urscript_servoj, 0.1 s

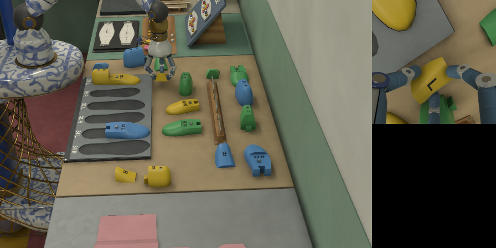R joints -13 42 -35 97 32 52 -62, 542 -93 47, 1 3 -100, 89 45 2, 44, tips 0 -30 146, 25 14 146, -26 16 146. Torso joints 486. Base. Camera 597 -1958 1078, 1 83 -56, 100 -3 -2
servoj([-0.2275, 0.7284, -0.6089, 1.6888, 0.5506, 0.9023, -1.0840])
rq_move(177)
set_thumb([0.000, -0.030, 0.146])
set_index([0.025, 0.014, 0.146])
set_middle([-0.026, 0.016, 0.146])
set_torso([0.486])
set_base([0.000, 0.000, 0.0000])

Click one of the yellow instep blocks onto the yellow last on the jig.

servoj([-0.3422, 0.6475, -0.7428, 1.8059, 0.5862, 0.9089, -0.7834])
rq_move(203)
set_thumb([0.000, -0.022, 0.144])
set_index([0.018, 0.010, 0.143])
set_middle([-0.016, 0.007, 0.142])
